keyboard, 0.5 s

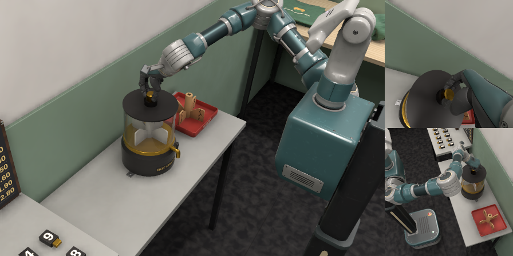R -61 764 1076, 1 100 0, -65 1 76, 21, tips 15 29 124, 24 63 125, 5 67 126, -10 42 56, -22 42 51. Base. Camera 1054, 6 64 77, 99 -10 0

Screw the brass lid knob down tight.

> a1 e30 x15 ring 0 2 -1
